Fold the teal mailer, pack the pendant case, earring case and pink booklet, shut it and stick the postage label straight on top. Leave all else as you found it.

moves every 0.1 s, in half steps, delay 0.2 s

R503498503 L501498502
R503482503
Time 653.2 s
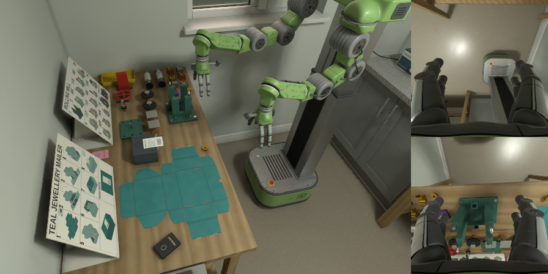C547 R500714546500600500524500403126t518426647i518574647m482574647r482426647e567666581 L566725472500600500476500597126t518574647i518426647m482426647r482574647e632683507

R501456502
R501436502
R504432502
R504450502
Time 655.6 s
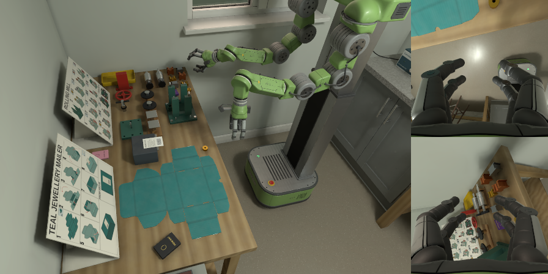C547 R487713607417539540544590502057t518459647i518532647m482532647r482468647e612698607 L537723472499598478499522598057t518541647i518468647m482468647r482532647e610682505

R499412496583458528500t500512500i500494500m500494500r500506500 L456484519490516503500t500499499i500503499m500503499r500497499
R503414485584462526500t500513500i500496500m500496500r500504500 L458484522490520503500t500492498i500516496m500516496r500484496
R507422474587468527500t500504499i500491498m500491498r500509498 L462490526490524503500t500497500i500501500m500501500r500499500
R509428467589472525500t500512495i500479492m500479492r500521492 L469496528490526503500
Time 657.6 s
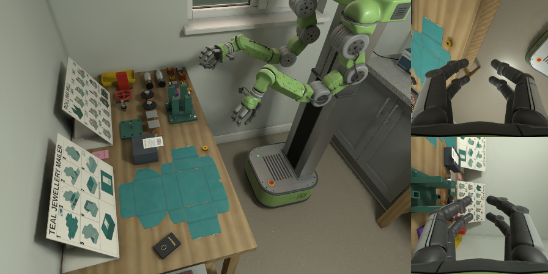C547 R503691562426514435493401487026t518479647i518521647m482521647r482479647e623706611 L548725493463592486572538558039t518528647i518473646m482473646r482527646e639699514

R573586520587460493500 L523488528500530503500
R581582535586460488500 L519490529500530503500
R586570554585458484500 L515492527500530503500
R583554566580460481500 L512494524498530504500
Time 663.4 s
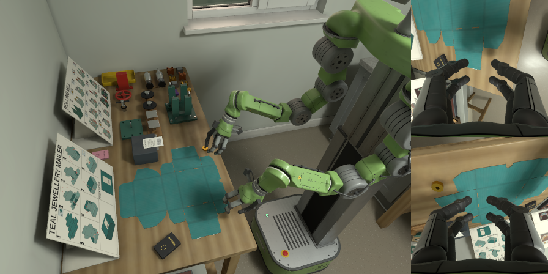C547 R509731451457586470523478405026t518479647i518521647m482521647r482479647e609703485 L528730379453588503586545523039t518528647i518473646m482473646r482527646e632700389

R408526496498506517500 L402528498502500509500
R407528494498506517500 L401530499502500509500
R407528494500504516500 L402530501501502507500
R408528496500504516500 L403528499501502507500
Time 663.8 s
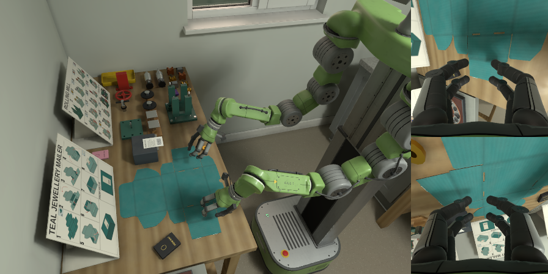C547 R490737450448580471522480405026t518479647i518521647m482521647r482479647e598703483 L507736379449586505584548523039t518528647i518473646m482473646r482527646e616698387

R410526494500504518500 L403526499502502509500
R417524496498504517500 L411524499
R449512498 L445514499499500506500
R483502501499502506500
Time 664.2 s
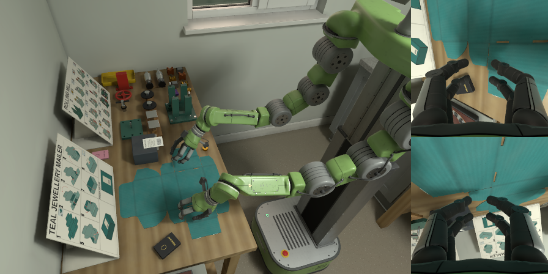C547 R468744448438574472522482404026t518479647i518521647m482521647r482479647e583700480 L484743379446584507583551522039t518528647i518473646m482473646r482527646e594689385

L504498502
hold
hold
hold
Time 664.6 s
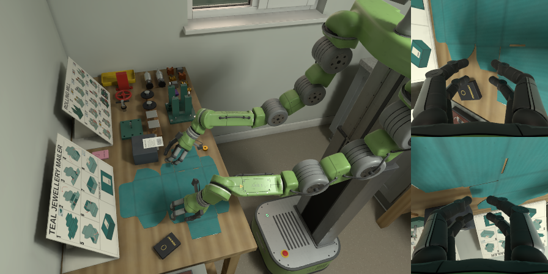C547 R465744449437572472522482404026t518479647i518521647m482521647r482479647e582700480 L481743379445583506582553522039t518528647i518473646m482473646r482527646e593689385

R497502500 L499502498
L499502498
hold
R503496500
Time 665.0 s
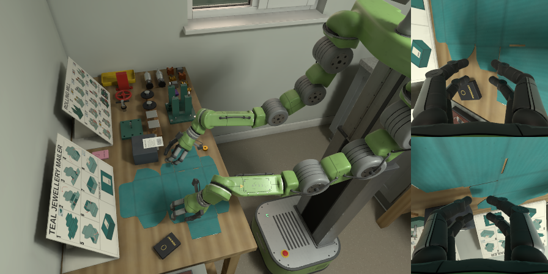C547 R465745449437572472522482404026t518479647i518521647m482521647r482479647e581699480 L481744379445583506582553522039t518528647i518473646m482473646r482527646e592688385

hold
L503498500
R500502500 L500504500
R496510501 L497510497
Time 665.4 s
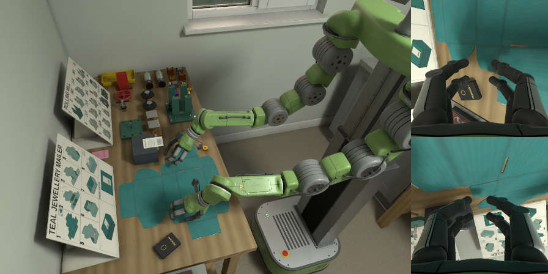C547 R465744449436572472522482404026t518479647i518521647m482521647r482479647e581699480 L481744379445583506582553522039t518528647i518473646m482473646r482527646e592688385

R493516501 L495514497
R493516501 L495516497
R496518501 L497518497
R498516501 L500518497
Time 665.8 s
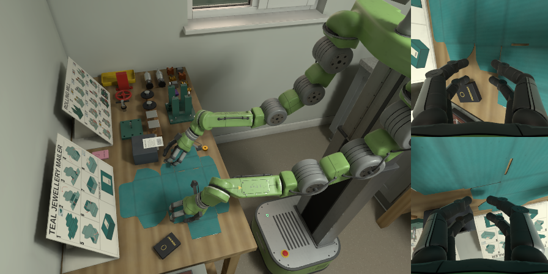C547 R464747449437572472522482404026t518479647i518521647m482521647r482479647e580699480 L479746378445583506582553522039t518528647i518473646m482473646r482527646e591688384

R503514500 L503512500
R509506498 L508506504
R515506490 L512502498
R517506480 L514500489r500503501
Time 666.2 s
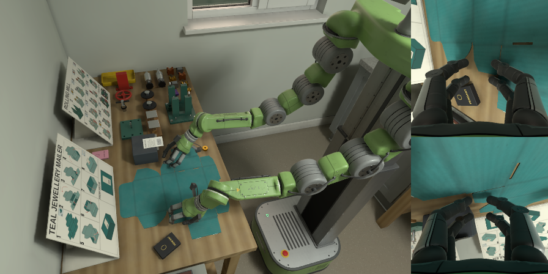C547 R463750449436572472522482404025t518480647i518521647m482521647r482479647e579699480 L479750378445583506582553522039t518528647i518473646m482473646r482525646e590688384

R521506472502500499500t501499500 L516500476
R525506464 L517500468r500504501
R529506463 L516502463r500504501
R532506466 L515502464r500505501
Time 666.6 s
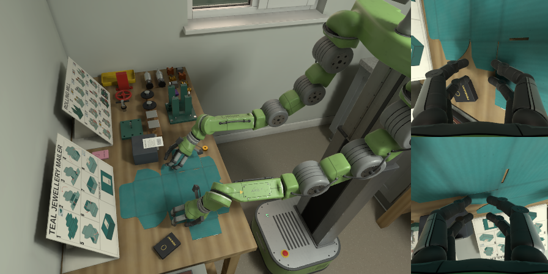C547 R466750444436572473521483404026t518478647i518521647m482521647r482479647e582700478 L482750374445583506582553522039t518528647i518473646m482473646r482526646e593689383

R531506472 L514502470
R531506477 L514502476
R525506487t501501500 L511502485r500506501
R515506493
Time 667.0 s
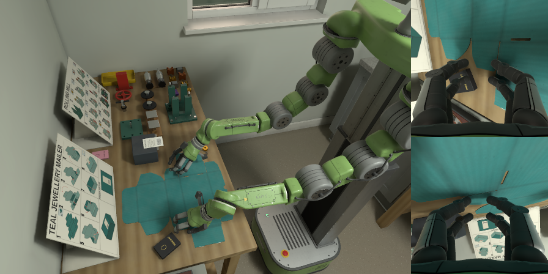C547 R471750439436572473522483404027t518478647i518521647m482521647r482479647e585701477 L484750368444583506582553522039t518528647i518473646m482473646r482526646e594690381

R507506496t502501500 Lr500507502
Rt502502500
Lr500508502
R504502499 L502502499
R500494500
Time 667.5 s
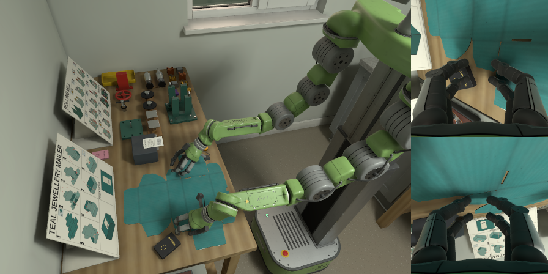C547 R473750438436572473522483404026t519478647i518521647m482521647r482479647e587702477 L485750367445583506582553522039t518528647i518473646m482473646r482526646e595691380

R491490505
R485490513t499500500 Lr500508501
R487502516t499499500
R495510509t499499500
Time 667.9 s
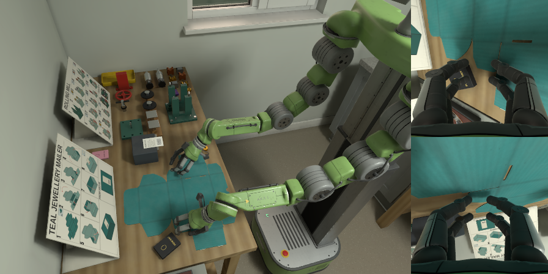C547 R472748438436572473522483404025t520480647i518521647m482521647r482479647e586702477 L485749367445583506582553522039t518528647i518473646m482473646r482527646e595691380

R502510496 Lr500508502
R506506485 L502502496
R508506478 L501502492r500509502
R507506481 L502504490
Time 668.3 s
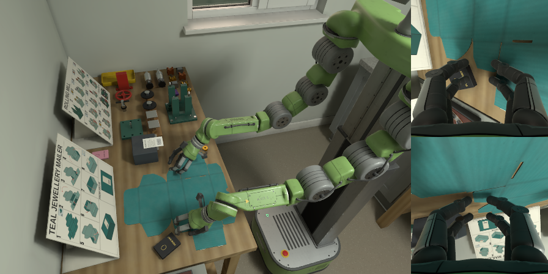C547 R470750439436572473522483404026t518479646i518521647m482521647r482479647e585701477 L485749367444583506582553522039t518528647i518473646m482473646r482527646e595691380

R506506482 L502504490
R507506484 L504504492
R507506486 L505504493r500507501
R505506491
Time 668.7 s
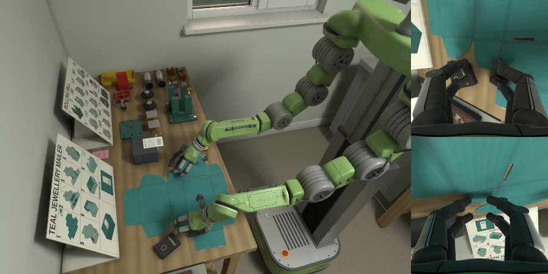C547 R471750436436572473522483404026t518478646i518521647m482521647r482479647e585701475 L485749365444583506582553522039t518528647i518473646m482473646r482529647e595690379

L503506497
hold
hold
Rt501501500
hold
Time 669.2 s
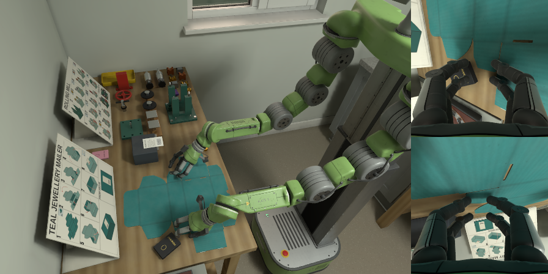C547 R471750435436572473522483404026t518478647i518521647m482521647r482479647e585701475 L485749364444583506582553522039t518528647i518473646m482473646r482528647e595690379

R503502500 L501504502
R505498506 L501504504
R507498512 L499504508r500506501
R509502514 L500504513
R515506511t500500501 L504504515r500506502
R526506510 L510504515
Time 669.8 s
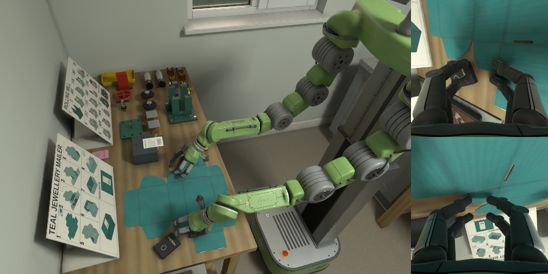C547 R472750436437572473522483404025t519480646i518521647m482521647r482479647e586702476 L485749365445583506582553522039t518528647i518473646m482473646r482528646e595690379

R537504511 L516502513
R543504511t500497501 L520502512
R546504509 L523504509
R549504509 L525504508
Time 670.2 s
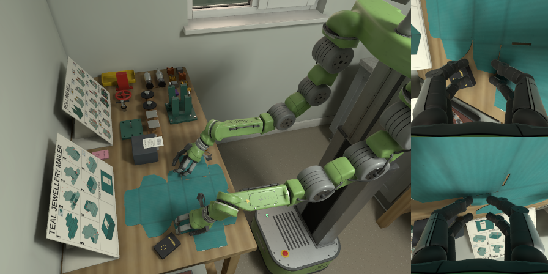C547 R477750438436572473522483404023t518481647i518521647m482521647r482479647e592704478 L487749367445583506582553522039t518528647i518473646m482473646r482527647e598692381

R550504510t501497500 L525504508
R550504510 L525504508r500508501
R549504509 L525504508
R546504509 L525504508
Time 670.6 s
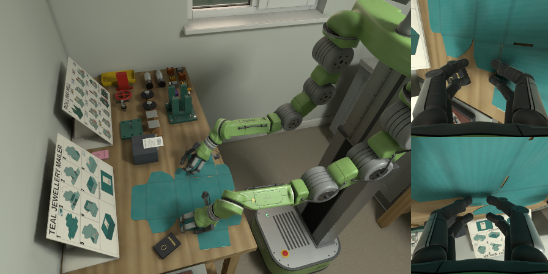C547 R485750440436572473522483404025t518480647i518521647m482521647r482479647e599706480 L491749369444583506582553522039t518528647i518473646m482473646r482527647e601694382

R542506507 L522504508r500508501
R536504506 L518504506
R527504504 L514504504
L510504502
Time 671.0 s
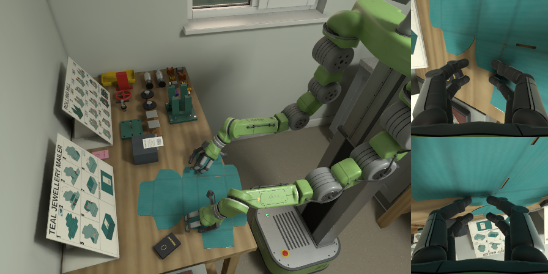C547 R494750442436572473522483404026t518479646i518521647m482521647r482479647e608708482 L495749370444583506582553522039t518528647i518473646m482473646r482527647e605697383

Rt501498501 Lr500508501
hold
hold
R498496501 L502504499r500509501
R494490505 L501502494
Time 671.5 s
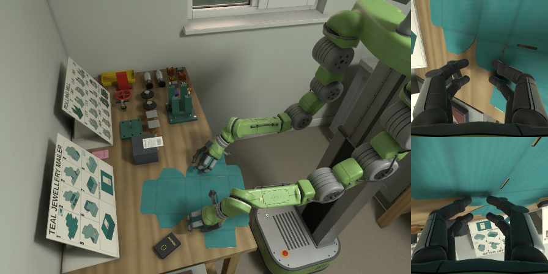C547 R497750442436572473522483404026t518479647i518521647m482521647r482479647e611708483 L497749370444583506582553522039t518528647i518473646m482473646r482527647e607697383

R486490509t501499500 L502502490
R483496511t500501499 L503504487
R491506508t499502499 Lr500506501
R498512501 L505506493
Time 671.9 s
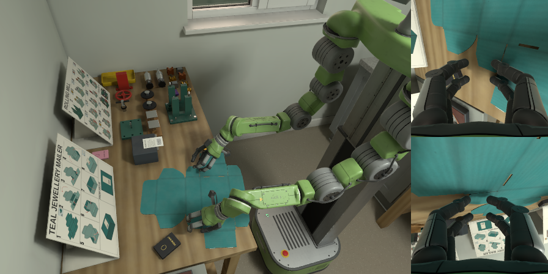C547 R496748443437572473522483404028t519477647i518521647m482521647r482479647e609708483 L496749369444583506582553522039t518528647i518473646m482473646r482529647e607697382

R504508492 L506506495r500505501
R506504482 L506504495
R507502481 L506504495r500505501
R513502484 L507504496
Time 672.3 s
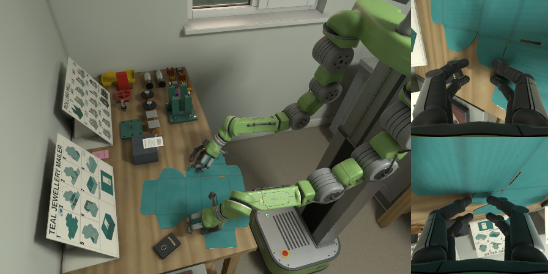C547 R494750444436572473522483404025t518479646i518521647m482521647r482479647e608708483 L497749368444583506582553522039t518528647i518473646m482473646r482529647e607697382

R529502491 L519504498e514514501
R547502497t501500501 L531504500r500505501e525518502
R548502502 L539502504r500505501e534518506
R538502502 L545502504e536516506
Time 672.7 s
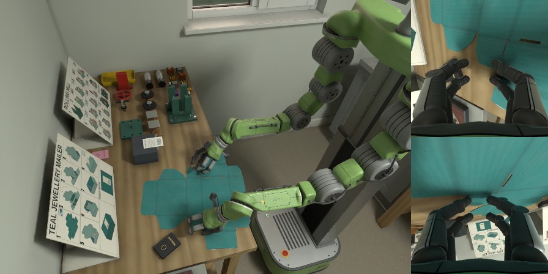C547 R497750441436572473522483404026t518478646i518521647m482521647r482479647e610709483 L498749367445583506582553522039t518528647i518473646m482473646r482528646e608698382

R521504501 L552504503e546520509
R510504500t501500500 L559504506
R506504495 L559504503
R508504488 L556504498
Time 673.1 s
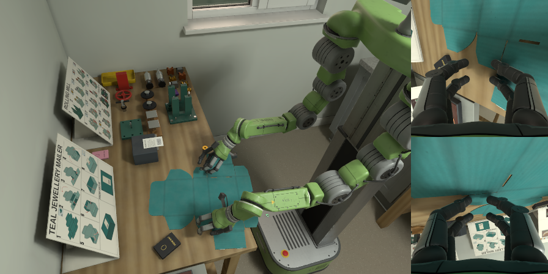C547 R504750441436572473522483404025t518479647i518521647m482521647r482479647e616709485 L507749367444583506582553522039t518528647i518473646m482473646r482528647e616702383

R510504484 L551504496
R508504485 L547502497
L534502500
L521502501
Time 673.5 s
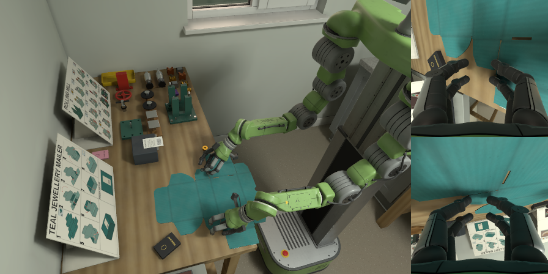C547 R505750439436572473522483404026t518479647i518521647m482521647r482479647e617709485 L520749367444583506582553522039t518528647i518473646m482473646r482528646e629705386

hold
Rt501500499
L503504500
hold
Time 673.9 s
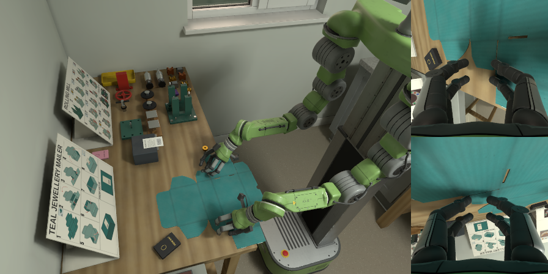C547 R506750438436572473522483404026t519479647i518521647m482521647r482479647e616709485 L523749367444583506582553522039t518528647i518473646m482473646r482528646e631706386

R504500499 L503500500
R500480500 L497480497
R494460499497500497500t500500501 L499458498
R498454491494496487500 L524456519497498503500r500500501
R510466481491490474500 L555470548494496505500r500497499
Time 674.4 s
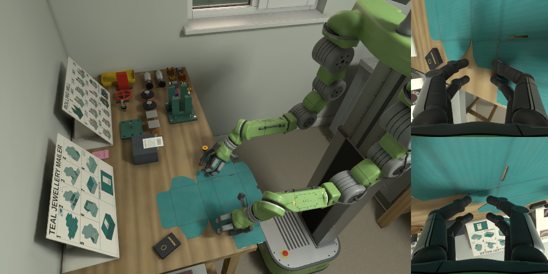C547 R505746438437573472521482404026t519479646i518521647m482521647r482479647e616708484 L523745367445583506582553522039t518528647i518473646m482473646r482532647e630705386

R521480472489488468500t499500500 L575486565491494505500r500496499
R529492466488488463500 L581496570493494504500
R531498459488488463500 L584504570493496504500r500498500
R530502457488488463500e455486483 L583506569493496504500
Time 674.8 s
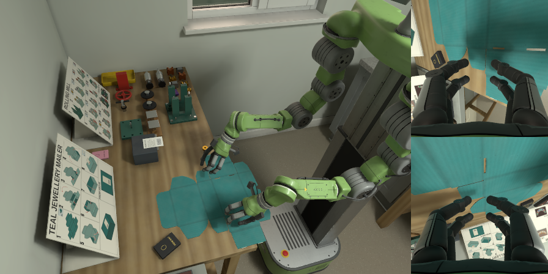C547 R508742433452580464523472407026t519479647i518521647m482521647r482479647e610706482 L534741376442582500580556522039t518528647i518473646m482473646r482529647e642706390

R531502456488488463500e455486483 L583508569493494504500
R531502456488488463500e455484483 L581508570493494504500
R531500456488486463500 L583506572493496504500
R531502459488486463500 L581506570493496504500
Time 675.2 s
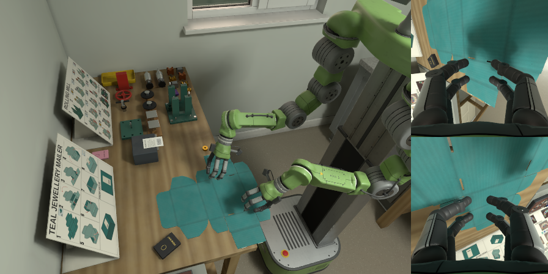C547 R516742423480586453521457412026t518479647i518521647m482521647r482479647e599702479 L554743392440580492577560522039t518528647i518473646m482473646r482528647e667704390

R529504460486488465500 L571518561493496504500
R526510463489490468500 L554532546493496504500
R518530475492492478500 L524550526494496502500
R510546487 L502560509496496501500
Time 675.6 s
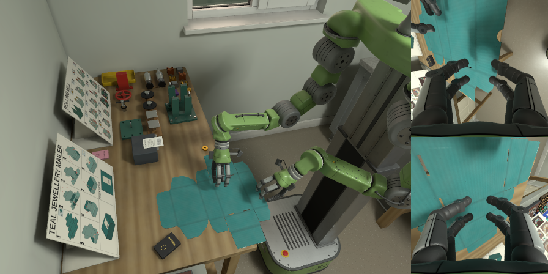C547 R521743415503584446517446418026t518479647i518521647m482521647r482479647e592699476 L567745404439578487575563521039t518528647i518473646m482473646r482528647e675701381

R506546498 L496542501
R504532502500500500500 L501516502498500501500
R503516503
Rr500497501
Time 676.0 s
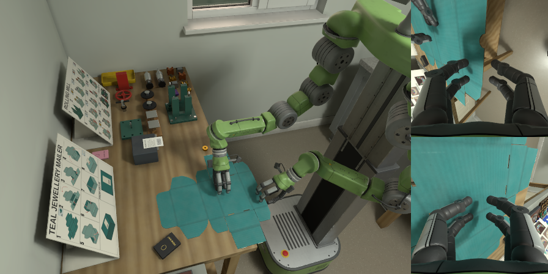C547 R523751412511582444515443420024t518481646i518521647m482521647r482480646e589699475 L568755405438577483574564521039t518528647i518473646m482473646r482528647e673703377

Rt500494502r500495501
Rr500494502
Rt500492503r500493502 L496498498
Rt500491503 L479498494
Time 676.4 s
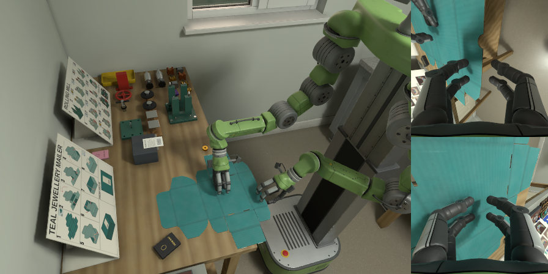C547 R523751412510582444515443419021t518483645i518521647m482521647r482483645e588699475 L568755406438576483573565521039t518528647i518473646m482473646r482528647e673703377

Rt500490503r500492502 L460492489502500499500
Rr500492502 L460472489504500489500
Rt500489503r500491502 L470452491506500479500r500499500
Rr500491503 L471444493507500471500t500495499i500505499m500505499r500494499
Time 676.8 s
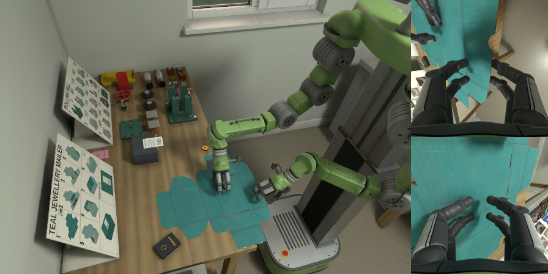C547 R523751412510582444515443419022t518482645i518521647m482521647r482482646e588699474 L563754404439577483574564521040t518528647i518473646m482473646r482528647e672704380

Rt501488504r500491503 L462448492510498465500t500489498i500512497m500512497r500487497
Rr500491503 L453458490511500463500t500479493i500527490m500527490r500472489e388498541
Rt501488504 L444470486509500461500t500473489i500536482m500536482r500460480
Rr500491502 L438484484509500464500t500481491i500526487m500526487r500470484
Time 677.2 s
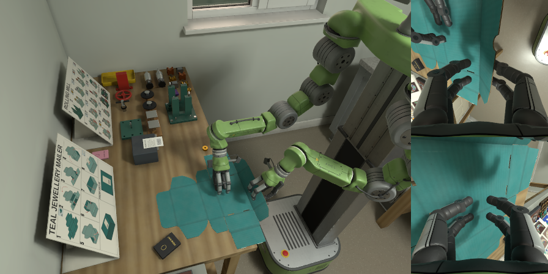C547 R523751412510582444516443419024t518481646i518521647m482521647r482480646e588698474 L557744402457589488586545525027t518523646i518480645m482480645r482523646e660704389

Rt500487503 L433496482510500465500t500490497i500513496m500513496r500481492
L432508484510500471500t500495500i500505500m500507499r500488496
L437520487506500476500t500499502i500502501m500504500r500493499
L461516493503500487500t500502502i500499500m500502499r500496500
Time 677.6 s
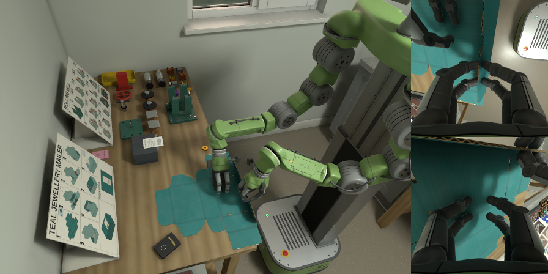C547 R522750412510582444516443419025t518480647i518521647m482521647r482478647e588699474 L545743399482598495595519526000t518510642i518495641m482493641r482510642e635700394

Rt501488503 Lt500503502i500498500m500500499r500499501
Rt501487503 Lt500504502i500497500m500499499r500502502
Lt500504502i500496501m500498500r500503502
Rr500494502 Lt500504501i500495501m500497500r500503501
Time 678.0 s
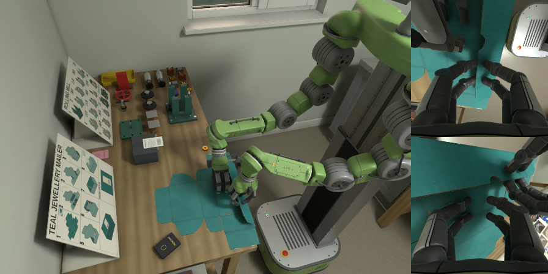C547 R522750412509582444516443419025t518480647i518521647m482521647r482478647e588699474 L539745397490599497596510527009t518514644i518489644m482487645r482513644e621697394

Lt500504501i500495501m500496501r500504501
L504500502500500500500t500502501i500498501m500498501r500502501
Rr500494501 L517492502502504493500t500498499i500503499m500504499r500497499
Rt501487502 L534482503504508486500t500497499
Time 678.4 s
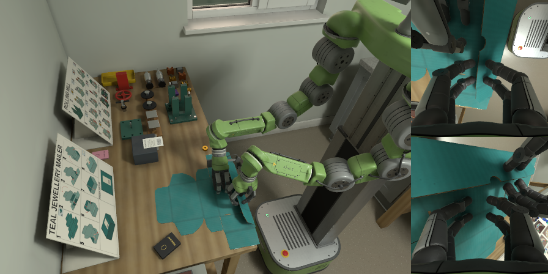C547 R522750412510582444516443420025t518480646i518521647m482521647r482478647e588699474 L539746398490599497596511527018t518518646i518484645m482484645r482516645e621697394

Rr500495501 L546486506504510483500t500496499i500505498m500506498r500494499
L550496508503510482500m500503499
Rr500495502 L538500508502506490500t500497500i500503500m500503500
L519500505500502500500t500496499i500504499m500504499r500495499
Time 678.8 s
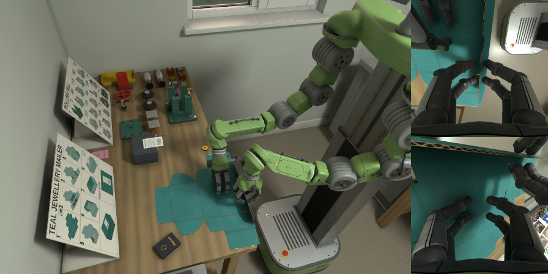C547 R522751412510582444516443420025t519479646i518521647m482521647r482478646e588699474 L548743399500600500598500521010t518514645i518488644m482489644r482511644e623695394

Lt500496499i500506499m500505499r500494498
Lt500495499i500507498m500506498r500493498
Rr500495502 L500500500500500500500t500495499i500507498m500507498r500492497
Lt500495498i500508497m500508497r500491496
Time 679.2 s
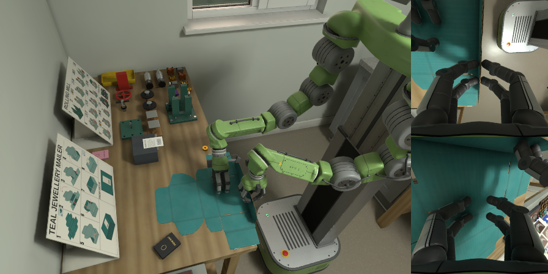C547 R522751412510582444516443420025t519479646i518521647m482521647r482478647e588699474 L550743399500600500598500520000t518510644i518493643m482493643r482508644e626695394

Rt500488503 Lt500494498i500509497m500509497r500489496
Rr500495502 Lt500493498i500510496m500510496r500488495
R500500500500500500500 Lt500493497i500511495m500511495r500486494
Lt500492496i500512494m500512494r500485493
R501502502t500490503r500496501 Lt500491496i500513493m500513493r500484492
Rr500499500 Lt500491495i500514492m500515492r500483491
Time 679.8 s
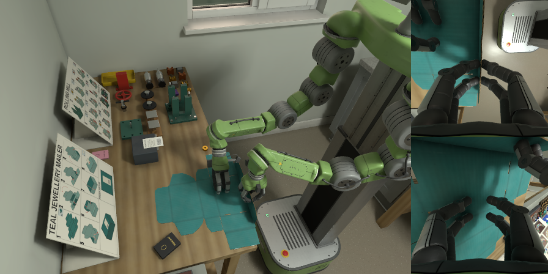C547 R522750412510582444516443419028t519477647i518521647m482521647r482476648e588698474 L550743399500600500598500520000t518508644i518494643m482494644r482507644e626695394

Rt500493502 Lt500490495i500516492m500516492r500482491
R505508503t500494502r500500499 Lt500489494i500516491m500517491r500481490
R509518505502500499500t500494502r500501499 L500500500i500517490m500518490r500480489
R511526507t500495502r500502499 Lt500488494i500518490m500519490r500479489
R512526505500500497500r500502500 Lt500487493i500519489m500520488r500478487
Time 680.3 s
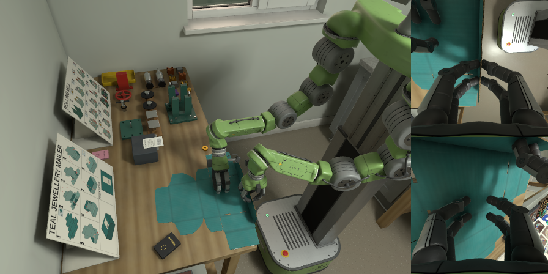C547 R522750412510582443516443420027t518477647i518521647m482521647r482476648e588698474 L550743399500600500598500520000t518507644i518495643m482494643r482507644e626695394

hold
Rr500498501
Rt501488503r500497501
Rr500496501
Rt501487503
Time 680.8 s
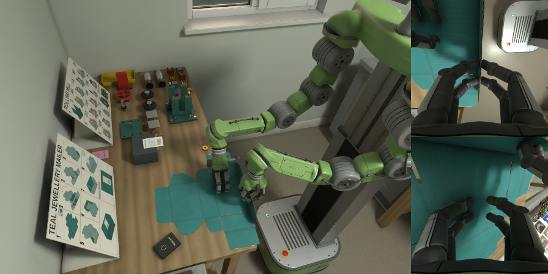C547 R522751413510582444515443419022t518483646i518521647m482521647r482481646e588699475 L550743399500600500598500520000t518507644i518495643m482495643r482507644e626695394

R512506498t501484503i500503500m500503500r500492501
R512472498t501477502i500509500m500509500r500485501
R508440509500500503500t501476502r500484501 L503500503500498500500
R499432537496498514500t500484500r500492500 L508498506500494500500
R498444567492496522500t500504499r500499500 L512500508498490501500
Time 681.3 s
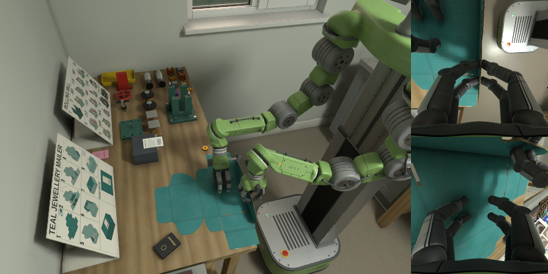C547 R523745413510582444515443419048t519463648i518527647m482527647r482470647e590698475 L550744399500600500598500520000t518507644i518495643m482495643r482507644e626695394

R498452579490494526500t499511499r500503500 L512504508500492503500
R495452579490496526500 L508508506498494504500
R494452578492496525500r500502500 L505512503498496504500
R494454578492496525500t500502500 L503516500499498506500
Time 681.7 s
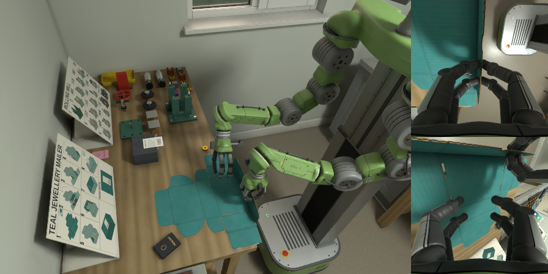C547 R522734428497579439528442423045t518468647i518530647m482530647r482469647e598699482 L552744401498600500597502526000t518507644i518495643m482495643r482507644e628696394

R493454576493494526500 L502518499499500506500
R491462570492494528500 L499516498498500507500
R480484551492496528500 L499516498498500507500
R468514524492496528500 L499514498498500507500
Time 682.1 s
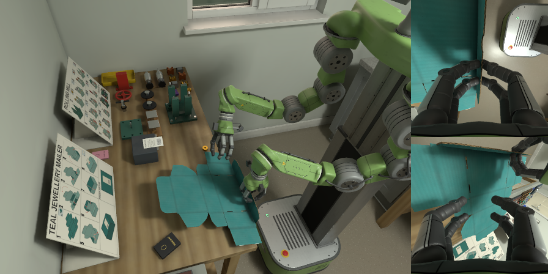C547 R520725443485574434541444428043t518470647i518530647m482530647r482470647e603700487 L551747401494600499596506526000t518507644i518495643m482495643r482507644e631698394

R455538496492496528500
R455548480494498524500
R473532483496500514500 L502502499
R493510495499500506500
